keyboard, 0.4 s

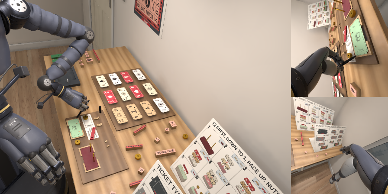R -201 475 314, 0 100 0, 92 0 -39, 96, tips 15 -12 123, 21 106 124, 4 106 125, -13 107 122, -28 104 102. L -240 816 872, 37 77 52, -81 0 58, 5, tips 15 -37 124, 24 -57 126, 6 -57 126, -9 -40 59, -20 -38 57. Base. Camera 882, 6 64 77, 100 -10 0

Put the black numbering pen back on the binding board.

L> d6 x5
